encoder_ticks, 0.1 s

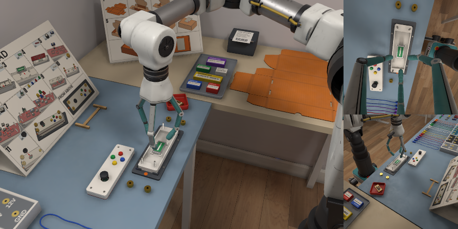R joints 107 29 -100 101 -82 83 90, 490 -17 871, 0 0 -100, -95 32 0, 49, tips 0 -33 199, 26 15 199, -26 15 199. Torso joints 255. Base. Camera 197 564 1470, 31 -72 -62, -92 -40 1
3268,2377,912,3198,1113,2998,3069,49,0,-33,199,26,15,199,-26,15,199,255,0,0,2048

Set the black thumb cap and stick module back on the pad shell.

3254,2296,943,3100,1115,3022,2651,40,0,-27,198,18,10,198,-19,11,198,255,0,0,2048
